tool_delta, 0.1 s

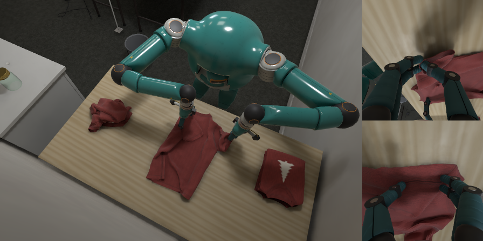R 33 931 466, 0 100 1, 43 -1 90, 70, tips 0 -44 145, 12 43 147, -12 43 147. L 249 888 364, -8 100 4, -71 -3 -70, 0, tips 0 5 143, 12 -7 145, -12 -7 146. Base. Camera 950, 1 90 44, 100 -1 0

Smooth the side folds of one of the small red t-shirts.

R500500501t500500500i500500500m500500500 L516492509499495505500t500494498i500505498m500505498 B500500500
